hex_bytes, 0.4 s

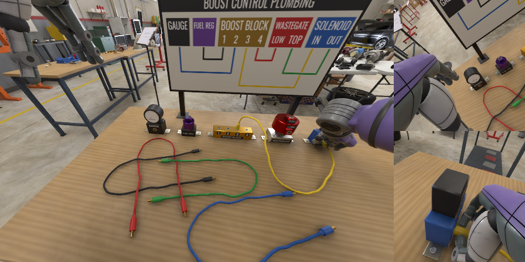R 483 360 366, 4 93 37, 99 0 -12, 5, tips 14 33 105, 18 61 109, 6 45 62, -10 43 56. L -202 48 229, 0 100 0, -10 0 -100, 96, tips 15 12 123, 21 -106 124, 4 -106 125, -13 -107 122. Base. Camera 1228, 0 63 78, 100 0 0

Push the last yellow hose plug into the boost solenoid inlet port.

83B7BF69B81C8037BCD6081A7BC8077F28717FD8007F78688007DB869800800800800800800000800800800800800800800800800800800800800800800
